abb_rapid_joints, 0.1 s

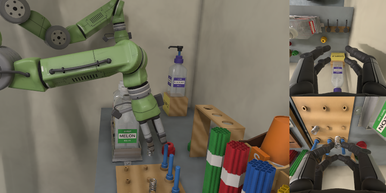R joints 5 -9 20 91 149 99 60, 515 -236 861, 34 -4 -94, 10 100 0, 13, tips 18 -14 146, 18 15 145, -18 6 142, -18 -6 142. L joints 17 -2 46 80 124 149 8, 527 314 1025, 21 -2 -98, 11 99 0, 36, tips 18 26 147, 18 -26 146, -18 -26 146, -18 26 146. Torso joints 804. Base. Camera 314 -778 1156, 27 92 -27, 96 -27 5
T_ROB_R: MoveAbsJ [5.0,-8.9,20.3,91.1,149.4,99.0,60.3], vmax, fine, tool0;
T_ROB_R: g_MoveTo 13.3;
T_ROB_R: Set_thumb [18.4,-14.0,146.0];
T_ROB_R: Set_index [18.4,15.3,145.5];
T_ROB_R: Set_middle [-18.4,5.8,142.5];
T_ROB_R: Set_ring [-18.4,-5.7,142.5];
T_ROB_L: MoveAbsJ [17.2,-1.6,46.3,79.7,124.0,149.4,7.6], vmax, fine, tool0;
T_ROB_L: g_MoveTo 36.2;
T_ROB_L: Set_thumb [18.5,26.2,146.6];
T_ROB_L: Set_index [18.4,-26.1,146.4];
T_ROB_L: Set_middle [-18.4,-26.5,146.4];
T_ROB_L: Set_ring [-18.4,26.5,146.4];
Set_torso [804.4];
Set_base [0.0,0.0,0.0];

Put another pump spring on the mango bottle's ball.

T_ROB_R: MoveAbsJ [2.7,-9.9,26.1,94.7,143.7,110.5,55.5], vmax, fine, tool0;
T_ROB_R: g_MoveTo 0.0;
T_ROB_R: Set_thumb [18.4,-1.6,140.6];
T_ROB_R: Set_index [18.4,-2.8,138.1];
T_ROB_R: Set_middle [-18.4,-3.5,138.0];
T_ROB_R: Set_ring [-18.4,3.6,138.0];
T_ROB_L: MoveAbsJ [17.2,-1.5,46.3,79.7,124.0,149.3,7.6], vmax, fine, tool0;
T_ROB_L: g_MoveTo 36.5;
T_ROB_L: Set_thumb [18.7,26.6,146.6];
T_ROB_L: Set_index [18.4,-26.8,146.6];
T_ROB_L: Set_middle [-18.4,-26.5,146.7];
T_ROB_L: Set_ring [-18.4,26.8,146.3];
Set_base [0.1,-0.2,0.0];
